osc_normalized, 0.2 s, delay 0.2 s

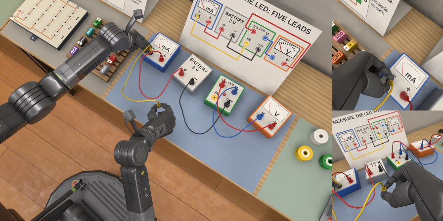R 565 -11 954, 41 57 -71, 81 -58 0, 0, tips 15 37 124, 16 57 125, 7 45 63, -10 43 56, -22 42 51. L 725 189 879, 31 -57 -76, -34 -81 47, 0, tips 4 -37 123, 21 -49 124, 7 -45 62, -10 -43 56, -22 -41 51. Base. Camera 390 -213 1873, 19 18 -96, 66 -75 -1

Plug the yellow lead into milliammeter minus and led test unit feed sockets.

[0.002, 0.001, -0.001, 0.000, 0.000, 0.000, 1.00, 0.000, 0.000, 0.000, 0.000, 0.000, 0.000, 0.000, 0.000, 0.000, 0.000, 0.000, 0.000, 0.000, 0.000, 0.000, 0.001, 0.002, -0.022, 0.000, 0.000, 0.000, 1.00, 0.000, 0.000, 0.000, 0.000, 0.000, 0.000, 0.000, 0.000, 0.000, 0.000, 0.000, 0.000, 0.000, 0.000, 0.000, 0.000, 0.000, 0.000]
